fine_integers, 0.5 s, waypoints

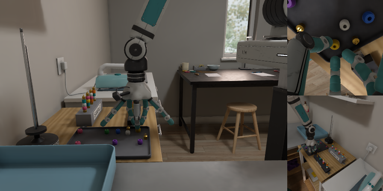R 553 -40 38, 0 0 -100, -15 -99 0, 24, tips 0 -20 147, 113 -37 129, 12 16 147, -12 16 146, -112 -36 129. Base. Camera 632 669 313, -14 -96 -24, -99 15 -2
55346,-3977,3763,31314,-2357,-61,2392,0,-1996,14655,11292,-3666,12912,1185,1604,14662,-1152,1631,14632,-11226,-3638,12938,0,0,0

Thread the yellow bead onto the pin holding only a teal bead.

55240,-3971,1904,31313,-2355,-34,1320,0,-1394,14663,11326,-3686,12877,885,1204,14662,-828,1134,14645,-11223,-3644,12955,-8,1,0
